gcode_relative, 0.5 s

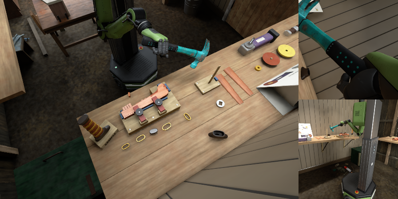R 612 -312 1062, 58 -46 -67, 81 25 53, 0, tips 36 64 103, 20 36 72, 6 35 71, -9 32 66. Base. Camera 896 -673 1623, -30 31 -90, 72 70 -1

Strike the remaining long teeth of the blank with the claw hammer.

G91 G1 X41.9 Y15.4 Z13.8 A-24.3 B11.3 C6.2 S0.0
M100 (index) 0.0 -0.1 -1.1
